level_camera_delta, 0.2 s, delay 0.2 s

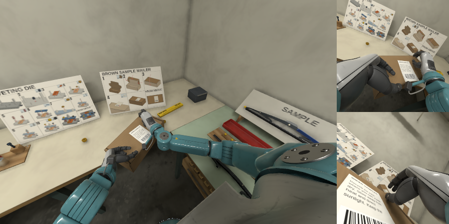R -151 461 460, -45 60 66, -32 -80 51, 15, tips 15 31 124, 21 61 126, 4 62 125. L -156 439 244, 58 52 62, 80 -23 -56, 17, tips 15 -24 124, 15 -70 126, 7 -43 74. Base. Head -31 42. Camera 569, 0 67 74, 100 0 0

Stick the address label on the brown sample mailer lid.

R500509501500500499514t499486502i500500500m500500500 L565526459513506499499t500501500i500500500m500500500 B500500500
